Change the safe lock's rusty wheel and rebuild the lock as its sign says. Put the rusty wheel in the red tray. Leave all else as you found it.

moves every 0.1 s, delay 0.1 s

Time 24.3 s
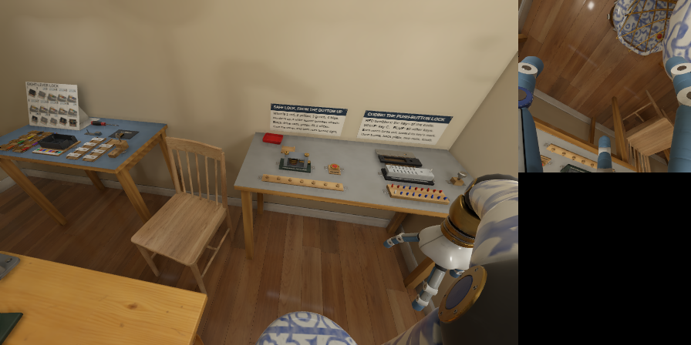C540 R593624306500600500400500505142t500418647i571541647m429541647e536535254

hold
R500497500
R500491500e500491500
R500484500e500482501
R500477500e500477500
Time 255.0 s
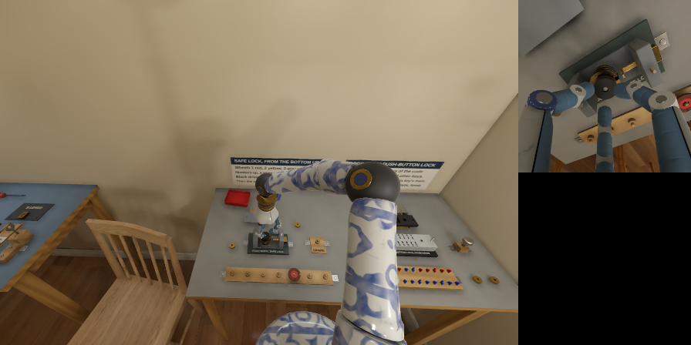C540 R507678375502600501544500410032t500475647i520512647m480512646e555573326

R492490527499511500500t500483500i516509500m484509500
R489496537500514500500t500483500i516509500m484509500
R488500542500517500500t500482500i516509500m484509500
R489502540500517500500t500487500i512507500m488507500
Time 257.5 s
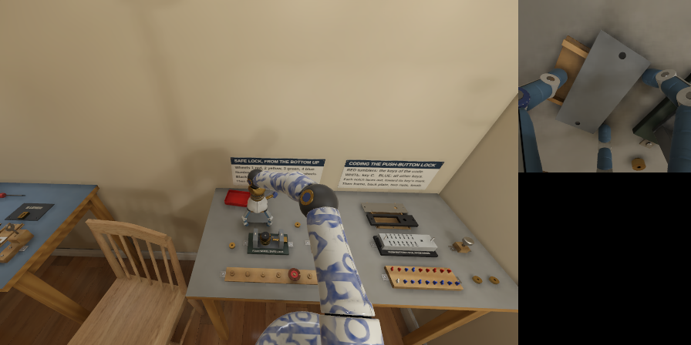C540 R499698403502600500497501400095t500444647i548528647m452528647e537601340

hold
R501499500
hold
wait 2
Rt500514500i491495500m509495500
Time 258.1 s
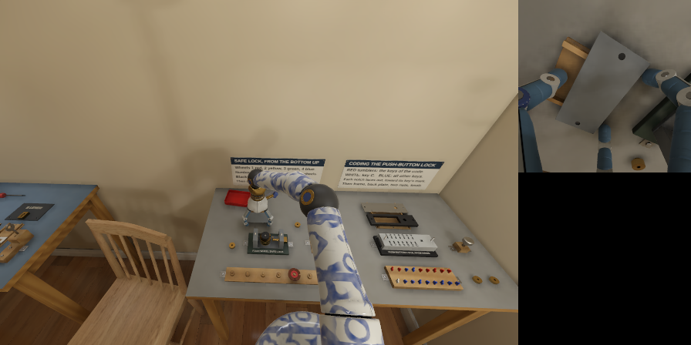C540 R500698403502600501497501400095t500444647i548528647m452528647e537600340

hold
Rt500514500i491495500m509495500
Rt500513499i492494499m508495500
Rt500514498i492493499m508494499
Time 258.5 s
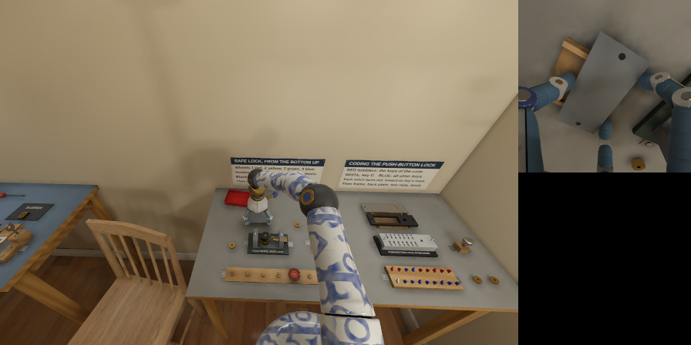C540 R500698403502600501497501400078t500455647i541525647m459525647e537600340

Rt500515497i494493499m506494499
Rt500515497m504493499
Ri496493499m503493499
Rt500515497i497493500m502493500
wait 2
R500499500
hold
R500498500
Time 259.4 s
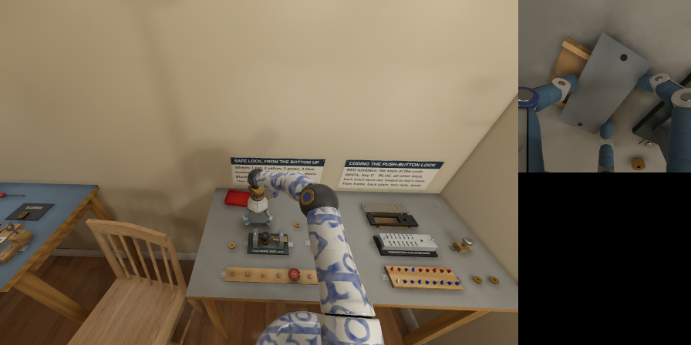C540 R500698403502600500497501400076t500457647i540526647m460526647e537600340

hold
R500497500
R500496500
hold
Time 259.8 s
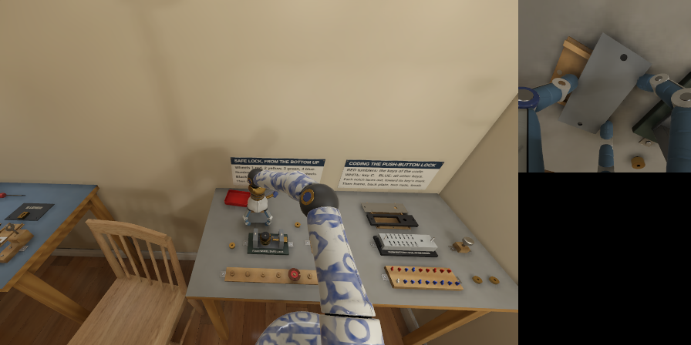C540 R500697403502600500497501400076t500457647i540526647m460527647e537600340

hold
hold
R500495500
R500490500
R500481500
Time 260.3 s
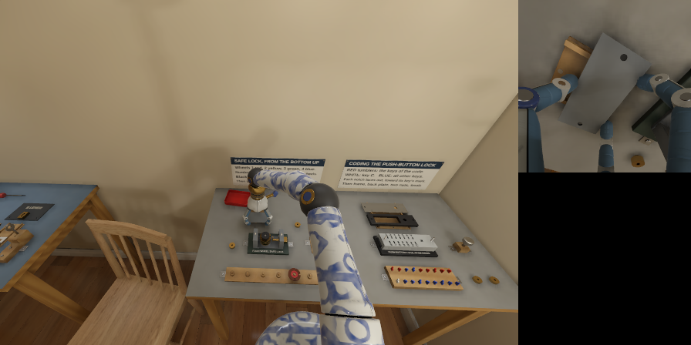C540 R500696403502600500497501400076t500457647i540526647m460527647e537599339

R500473500
R500467499
R501467498
R502472496e507485495
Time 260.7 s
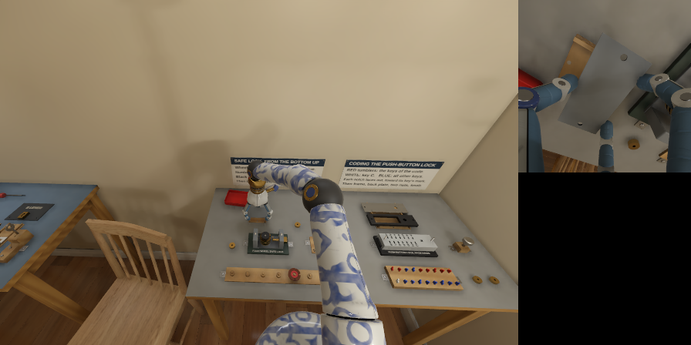C540 R500688403502600501497501400076t500457647i540526647m460527647e538593338

R504479493
R508487487
R510493481499501500500
R514498475
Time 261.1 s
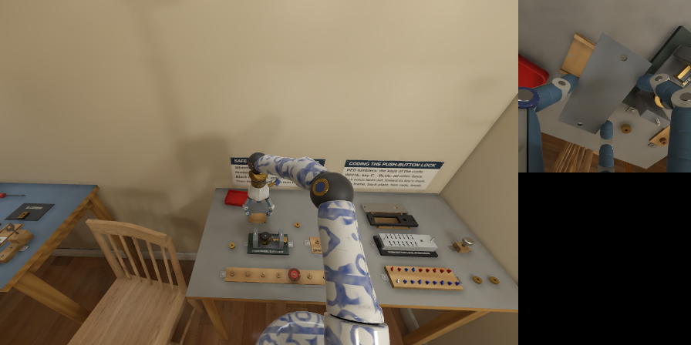C540 R501677401502600501497501400076t500457647i540526647m460527647e542586335

R517501471500501500500
R517502471
R515502474
R510502481
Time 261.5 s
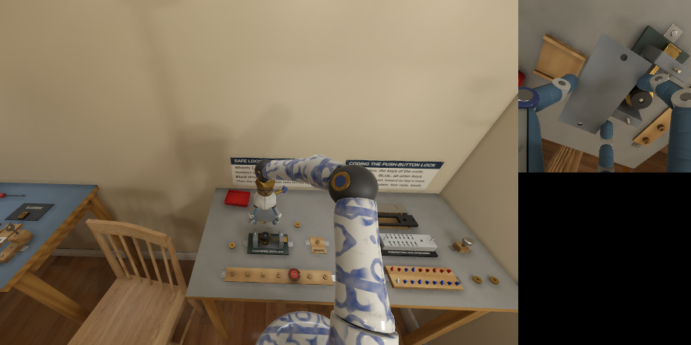C540 R508677388502600501496501400076t500457647i540526647m460527647e549577329

R506501488
R503501494
R501500499
hold
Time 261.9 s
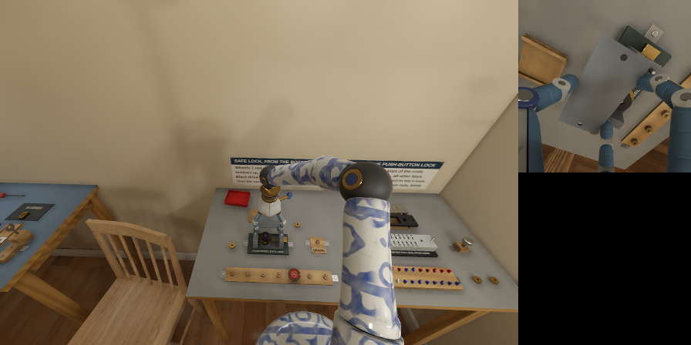C540 R511678382502600501496501400076t500457647i540526647m460527647e552573327

R500499500
R500499499
R500499496
R500500492
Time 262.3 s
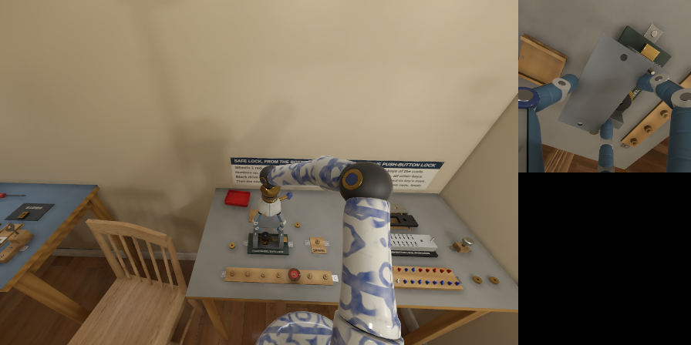C540 R511678382502600500496500400076t500457647i540526647m460527647e552573326

R500500484
R500500478
R500501479
R500502483
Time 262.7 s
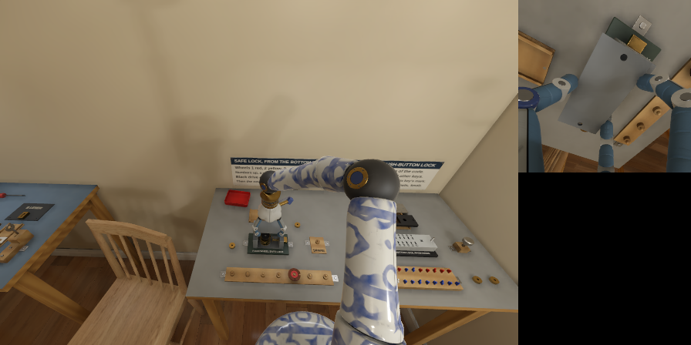C540 R511678375502600501496501400076t500457647i540526647m460527647e553570324

R500504490
R499505495
hold
R500501500
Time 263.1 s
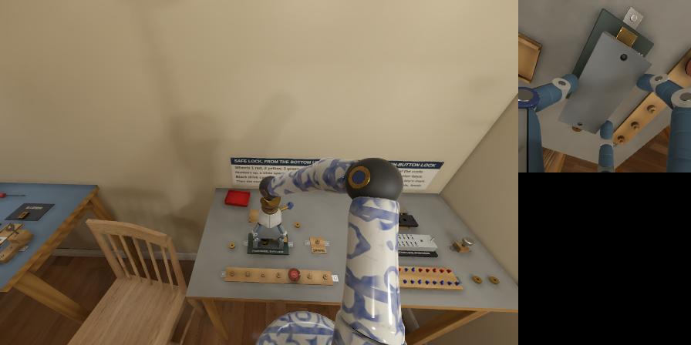C540 R511680371502600501496501400076t500457647i540526647m460527647e553568323

hold
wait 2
R500501500
R500503500
R500504500
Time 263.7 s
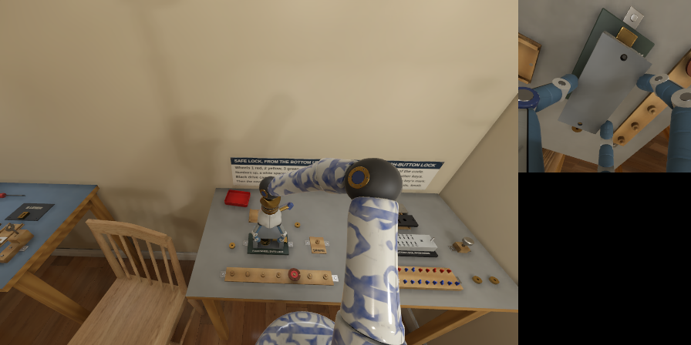C540 R511680371502600500496500400076t500457647i540526647m460527647e553568323

R500504500
R500504500
R500504500
R500504500
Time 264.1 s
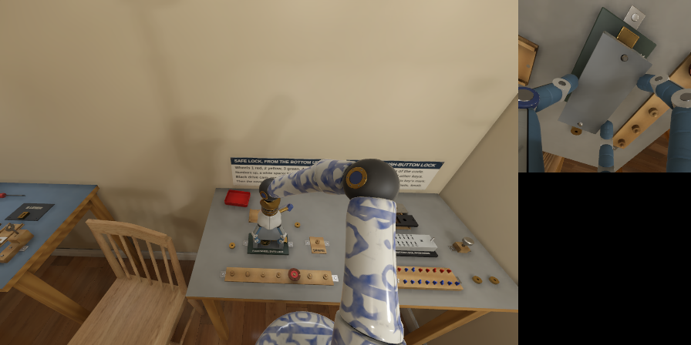C540 R511682371502600500496500400076t500458647i540527647m460527647e552569324

R500504500
hold
R500499500
hold
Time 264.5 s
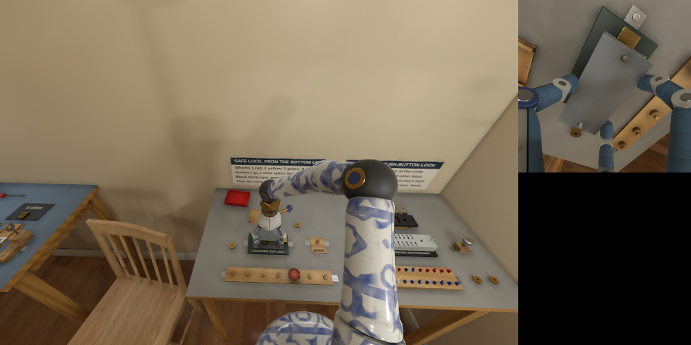C540 R510684371502600500496500400076t500458647i540527647m460527647e552570325

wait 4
Rt500506500i497494500m503494500
Rt500502500i499497500m501497500
Rt500500499i501500500m499500500
R501499500t500500499i501501500m499501500
R501495500t500499500i502501500m498501500
R500490500t500498500i503501500m498501500
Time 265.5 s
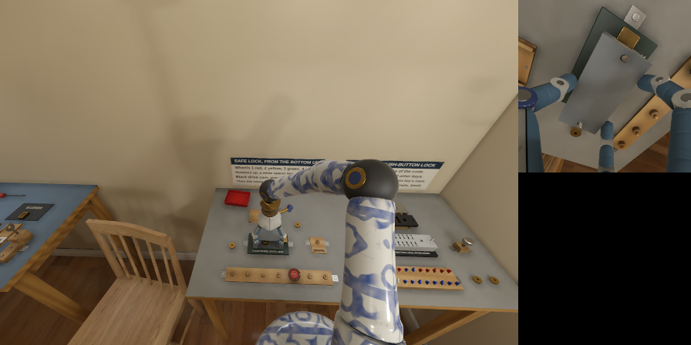C540 R511683371502600500496500400079t500456647i540528647m459528647e552570324

R500487500t500495500i505502500m495502500
R500488500t500488500i509503500m491503500
R500492500499500500500i507501500m493501500
Ri504499499m496499499
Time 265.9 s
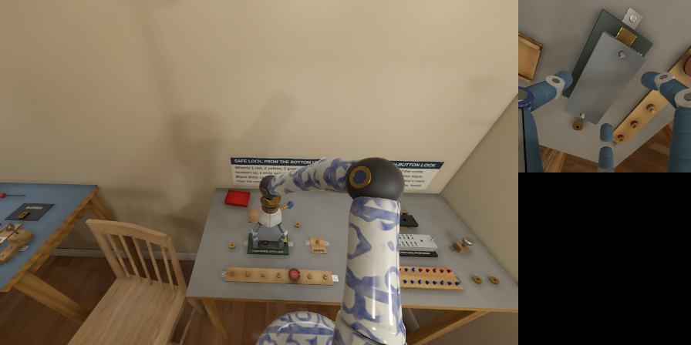C540 R511678371502600500496500400093t500448647i547530647m453530647e553567322

R500500500t500498499m500498499
hold
R500499500t500503500i499498500m502499500
R498495500t500509500i494496500m506496500
R495491500t500512500i490494500m510494500
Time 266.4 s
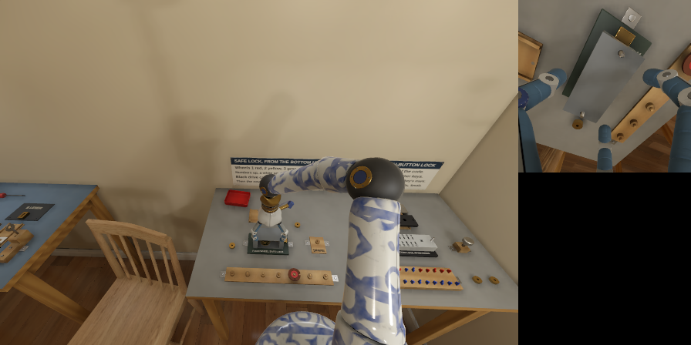C540 R511678371501600500496500400096t500444647i549529646m452528646e553567322

R484490499500496500500i490494500m510494500
R472492498500491500500t500510500i490494500m510494500
R460496498500486500500t500511500i490494500m510494500
R452499497500481500500t500512500i490494500m510494500
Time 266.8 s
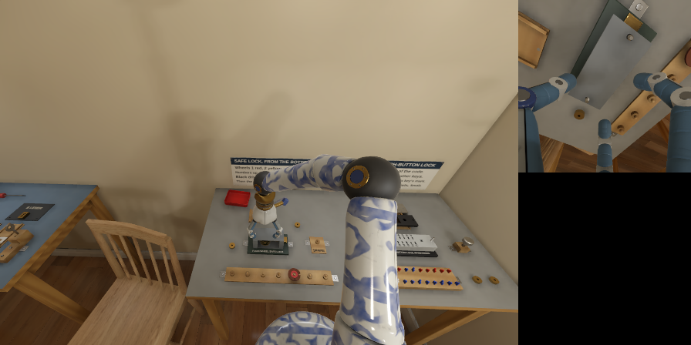C540 R504675371502600500502500400071t500457647i538522647m462522647e550567322

R449500498500480500500t500512500i490494500m510494500
R453500498501481500500t500505500
R460502497501484501500t500506498i493496498m507496498
R469506498500486501500t500502500i498499500m502499500
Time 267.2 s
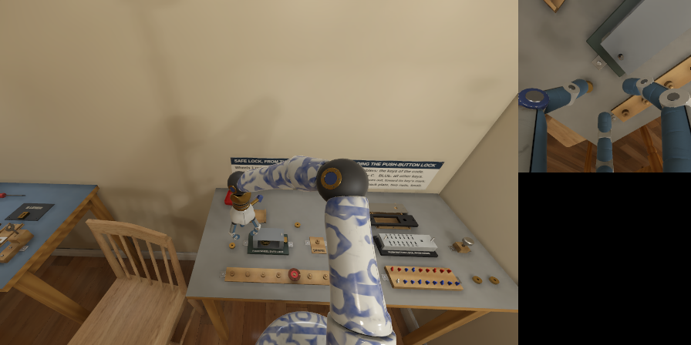C540 R484674370502600500529500404045t500470647i527515647m473515647e539572327

R479513499500489500500t500502500i498499500m502499500
R487521500500489500500t500508498i490494497m510494497
R493529500501488501500t500501500i499500500m501499500
R498532500501487501500t500503499i496498499m504498499
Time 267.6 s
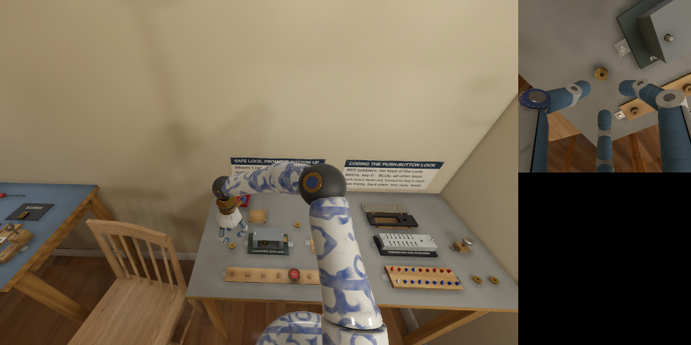C540 R474680370502600500546499411035t500474646i522513646m478513646e532578331

R500526499500492501500t500497502i503502502m497502502
R500517500500497500500
R500508500
R500502500
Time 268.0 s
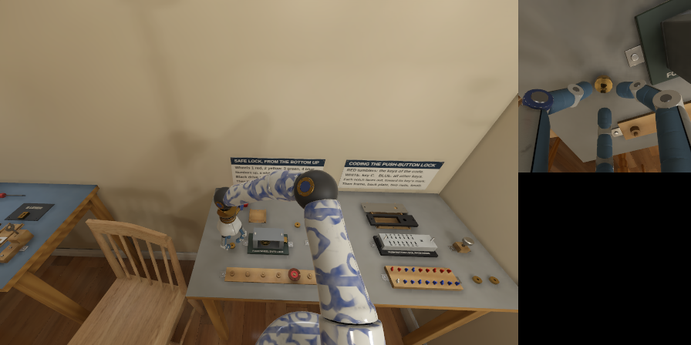C540 R473691370501600500557500418033t500474647i521512646m479512646e531585334

hold
hold
R501503500
R501508500
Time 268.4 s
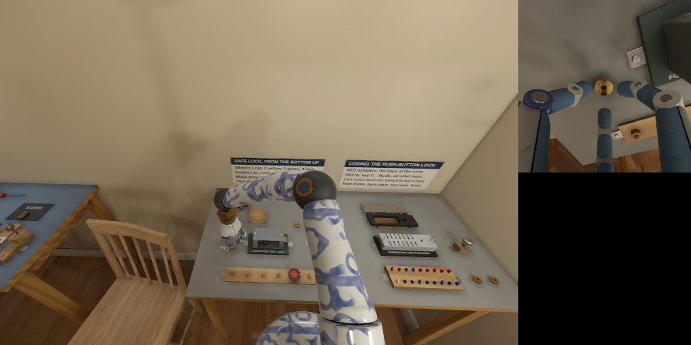C540 R473692370501600501557500418035t500474647i522513647m478512647e530585334

R500513501
R500515501
R500512500
R500508499
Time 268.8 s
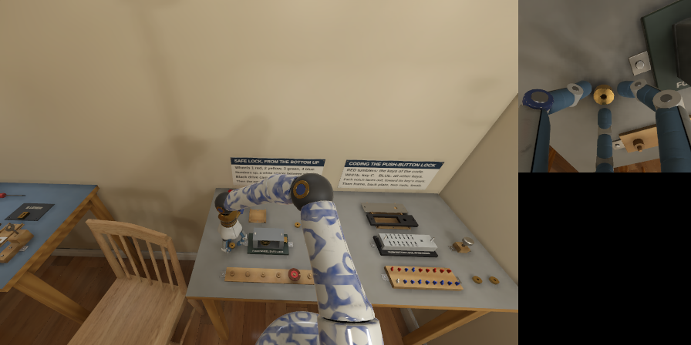C540 R473697370501600501557500418035t500474647i522513647m478512647e530588335

hold
R500501500499500500500
hold
hold
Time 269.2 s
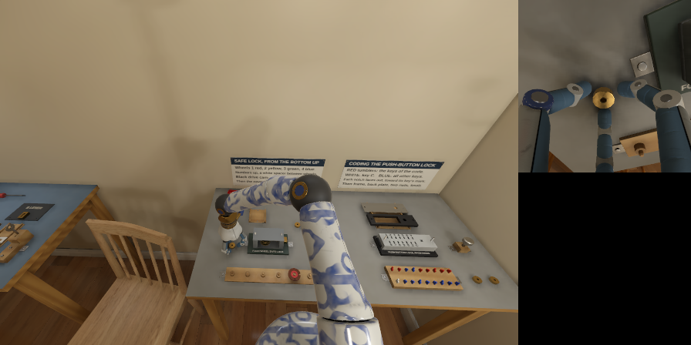C540 R473699370501600500557499418035t500474647i522513647m478512647e529589336

Rt500504500i498498500m502499500
Rt500506500i496497500m504497500
Rt500506500i496497500
Rt500506500i495498500m505497500
Rt500506500i495498500m505498500
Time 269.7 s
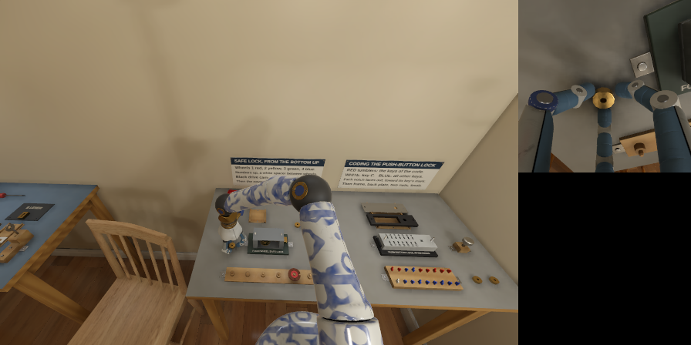C540 R473699370501600500557499418027t500479647i519511647m481510647e529590336

Rt500501500i495498500m501500500
Rt500502499i499499499m502499499
R500500500t500509495i490494494m511493494
Rt500517492i483490489m520488489
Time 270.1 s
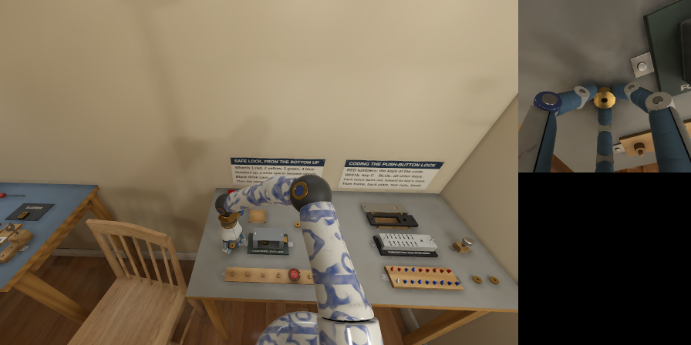C540 R473699370501600500557499418022t500481648i516510647m483511647e529590336

Rm518489490
R500498500t500515493i485490491
R500493500
R500486500m517489490
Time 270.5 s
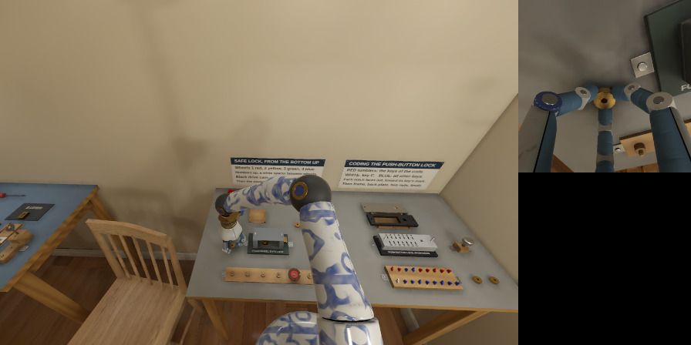C540 R473699370501600500557499418019t500483646i514509646m485510646e529589336

R500473500
R500462499
R502458499500500500500e510479491
R503460500t500516492i483489490m519487488
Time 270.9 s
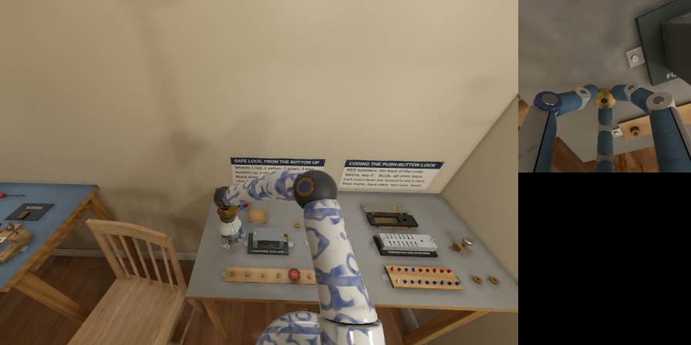C540 R473688370501600500557499418019t500483646i515509646m485510646e531583333

R508467502t500518491i481487488m521486487
R514477503t500520489i479486486m523484484
R525487504500500500500
R533494505m522484485
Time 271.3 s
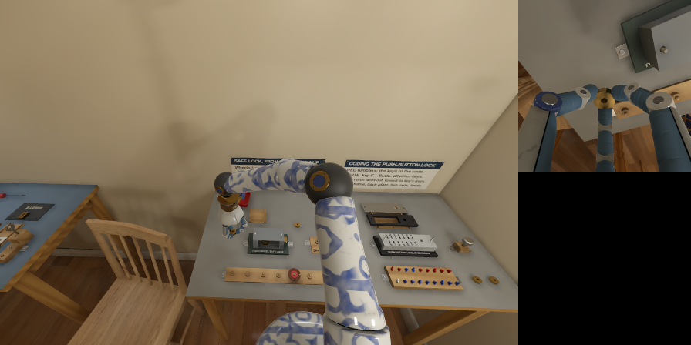C540 R475675370501600500557500418018t500483646i514509646m485510646e536576330

R540498507t500517491i482488489m519486487
R541500507t500514493i486490492m516488490
R532500505
R519499503
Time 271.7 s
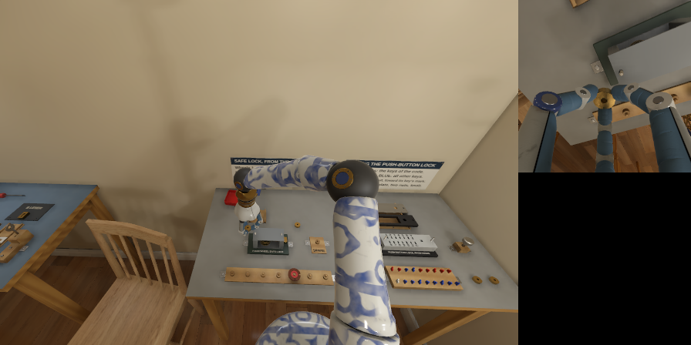C540 R492673373501600500557500418019t500483647i514509646m485509646e547572327

R509500501t500515493
hold
hold
hold
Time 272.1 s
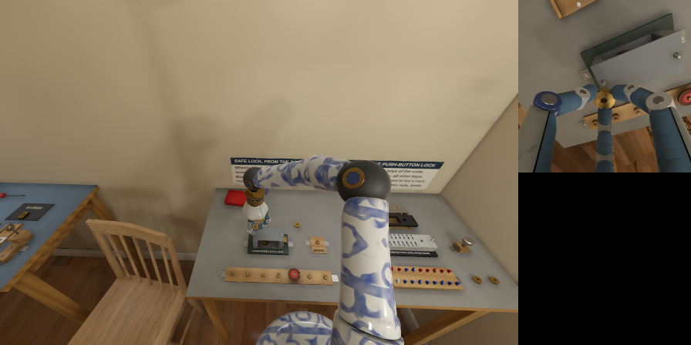C540 R497673374501600500557500418019t500483647i515509646m485509646e550572326

R500505500
R500511500
R500514500500500499500
R500513500
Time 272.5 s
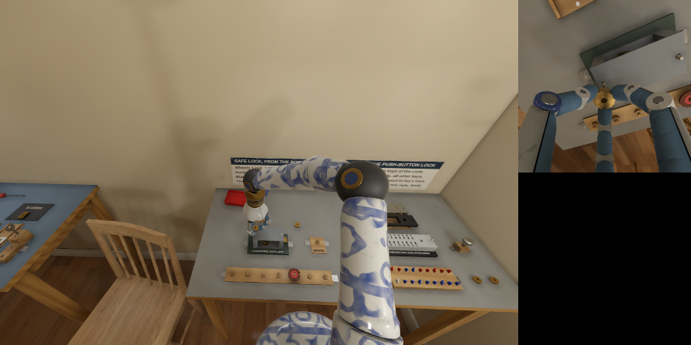C540 R497675374501600500557499418019t500483647i515509646m485509646e550573327

R499508500
hold
R500500500
Ri486489492m515488491
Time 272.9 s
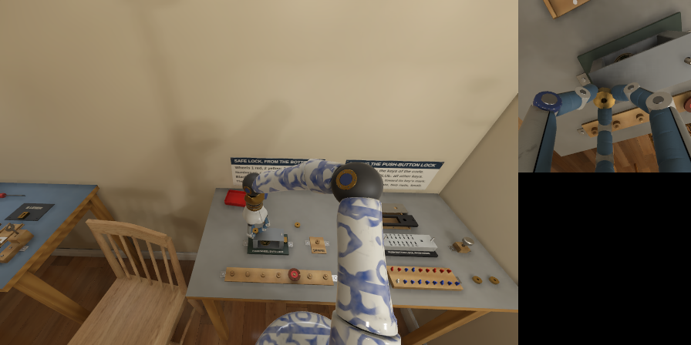C540 R497679374502600500557499418019t500483647i515509646m485509646e549575328

hold
R500500500
R500501500
R500502500
R500503500
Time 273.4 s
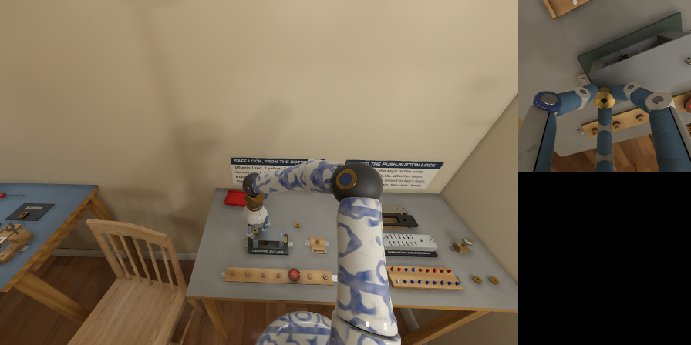C540 R497679374502600500557499418019t500482647i515509646m485509646e549575328

hold
R500502500
R500502500
R500502500
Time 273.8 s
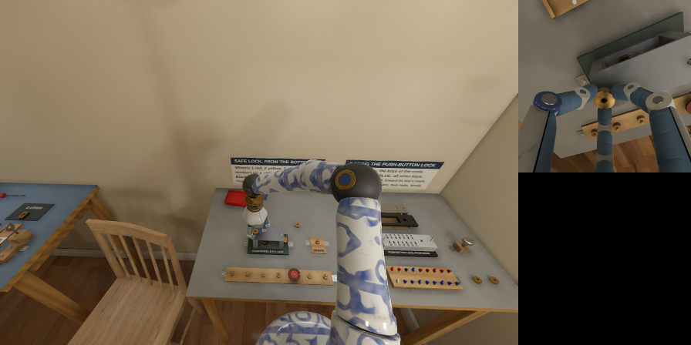C540 R497680374502600500557499418019t500483647i515509646m485509646e549575329

R500502500t500516492i485488491m516486490
R500500500t500519490i482486488m520485487
Rt500520490i481486487m521484486
hold
Rm520484486
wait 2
R500500500500512500500t500518491i483487489m518485488
R500500500500525500500t500515493i487489492m514487491
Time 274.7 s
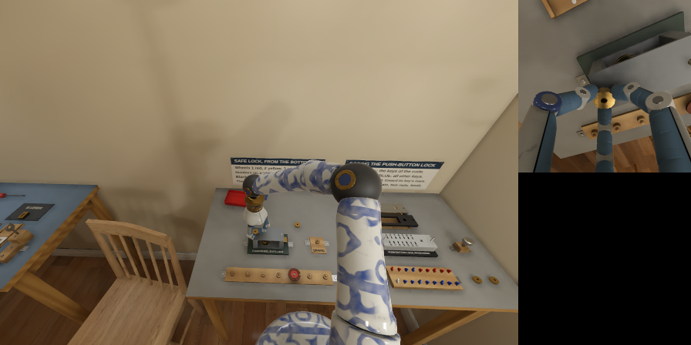C540 R497680374502600500557499418018t500483647i515508646m485509646e549575329

R500500500500540500500
R500500500499551500500
R500500500499557500500t500517492i485489491m515486490
R500500500499558500500t500519491i483488490m518485488
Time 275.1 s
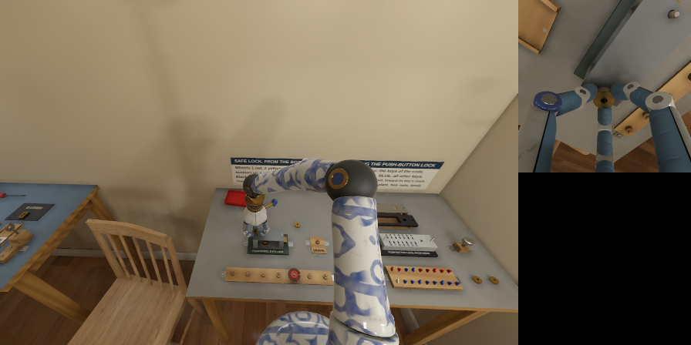C540 R497680374501600499507499400019t500482647i515508646m485509646e545572327

R500501500500557500500t500520489i480487487m520484486
R500501500499558500500t500521488i479486486m521483485
R501500500499557500500t500521489
R501500500499558500500
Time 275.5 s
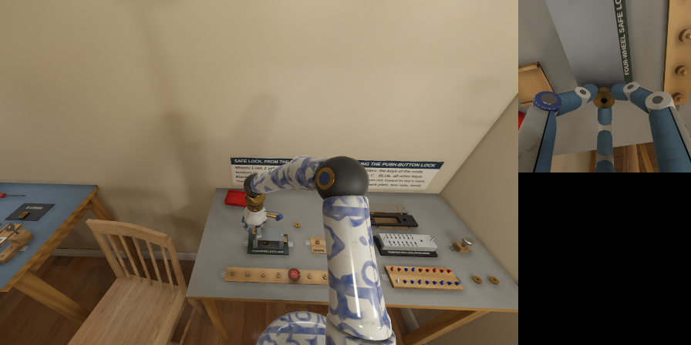C540 R497680374500600499430499429018t500483647i515508646m485509646e538569325

R500500500499558500500
R500501500499558500500
R500501500499557500500
R501500500499557500500
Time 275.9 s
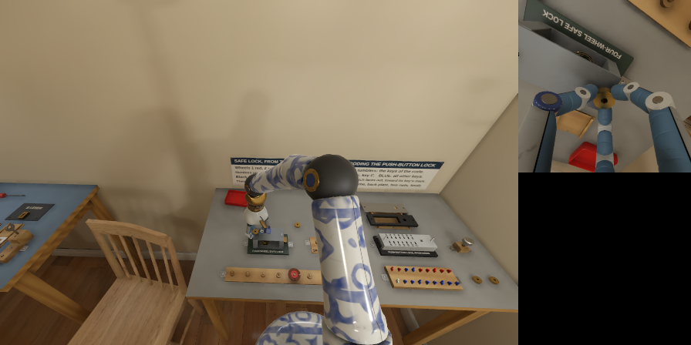C540 R497680374499600499400499506018t500483646i515508646m485509646e532566322

R501501500499557500500
R501501499499558499500
R500501499500557500500
R500501499500558500500m520481485
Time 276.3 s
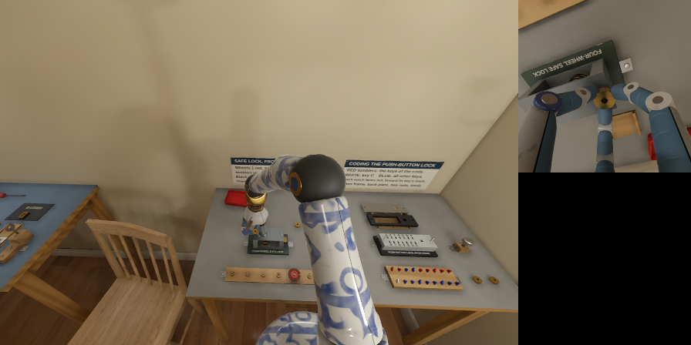C540 R497680374498600500447499585018t500483646i515508646m485509646e525564319

R501501499499557500500
R500501499499557500500
R500501499500557500500
R500501499500557500500
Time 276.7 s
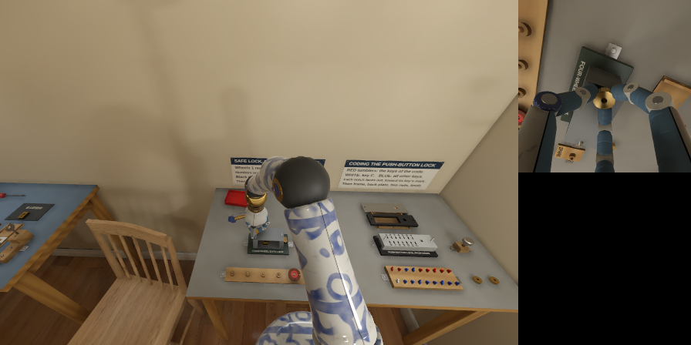C540 R497680374499600501529499596018t500483646i515508646m485509646e517562316

R500501499499557500500
R500501499499557500500
R500501499500557500500
R500501499500557499500
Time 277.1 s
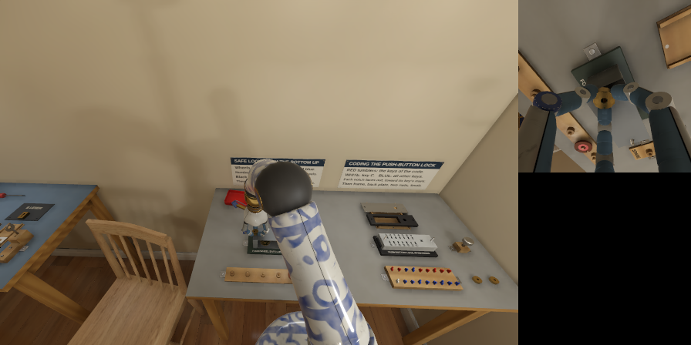C540 R497680374500600502591500542018t500483647i515508646m485509646e509563313

R500501499499557499500
R500501499499557500500
R500502499500558500500
R500502499500558500500
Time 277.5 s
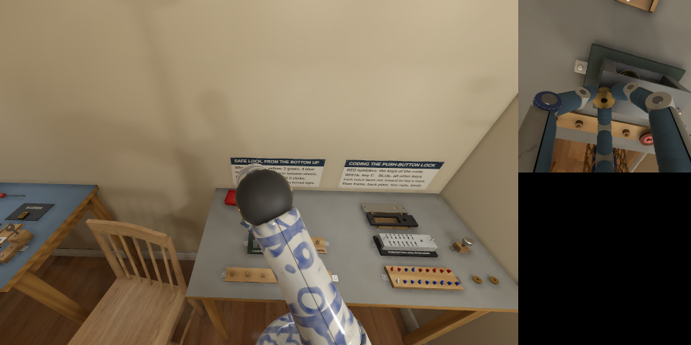C540 R497680374501600501595499470018t500483647i515508646m485509646e501565311

R500501499499557499500
R500502500499556499500
R500502500500546499500
R500502500500532500500
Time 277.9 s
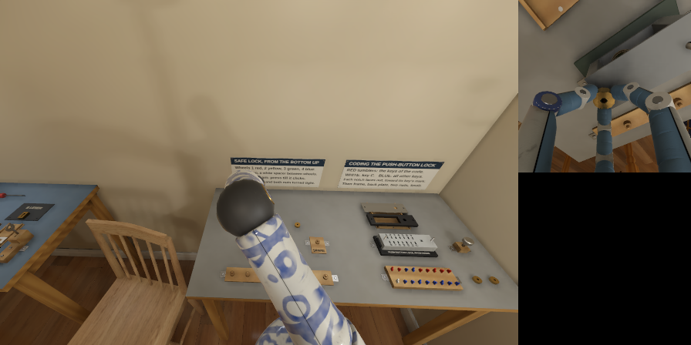C540 R497680374502600500533499406018t500482647i514508646m485508646e493569309

R500502500499517500500
hold
Ri481486487m520482486
R500501500500500500500
